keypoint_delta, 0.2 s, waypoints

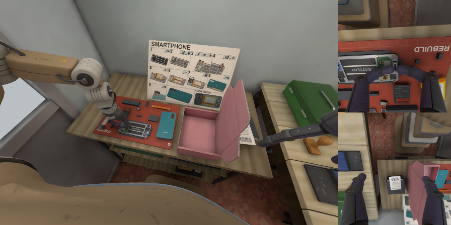R 290 266 91, 0 100 0, -97 0 25, 126, tips 0 -74 146, 0 74 147. L -237 529 303, 1 100 0, -97 0 22, 3, tips 0 11 129, 0 -8 130. Base. Camera 542, 0 80 59, 100 0 0

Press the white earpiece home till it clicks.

R500500500499500500499499500 L500499498504501499496501501t500497499i500503498 B500500500
